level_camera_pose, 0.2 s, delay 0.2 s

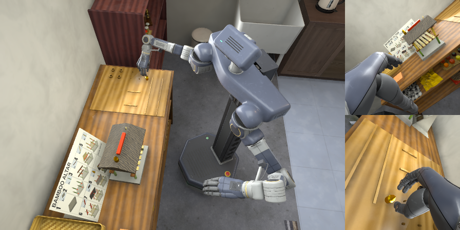R -196 1291 1175, 0 100 0, -38 0 -93, 27, tips 15 25 124, 24 68 125, 7 68 125, -10 40 66, -22 40 59. L 192 978 255, -23 97 6, 94 24 -25, 96, tips 15 12 123, 21 -106 124, 4 -106 125, -13 -107 122, -28 -104 102. Base. Camera 1374, 0 85 53, 100 0 0
R451823544500600500462500407027t500500500i500500500m500500500r500500500l500500500 L548745314477597506594524475096t500500500i500500500m500500500r500500500l500500500 B500500500

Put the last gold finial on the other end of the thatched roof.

R451824544500600500462500407027
